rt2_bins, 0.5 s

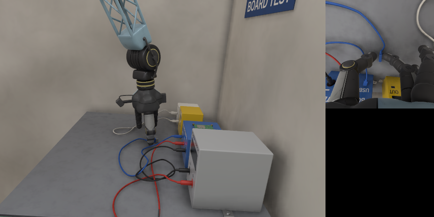R 845 -55 27, 13 -3 -99, 41 91 3, 13, tips 0 -20 176, 30 105 171, 0 17 178, -30 106 171. Camera 413 -744 378, 55 79 -29, 83 -55 7

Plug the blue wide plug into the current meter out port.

0 127 128 128 129 133 129 234 128 128 128 128 136 122 128 128 128 128 135 122
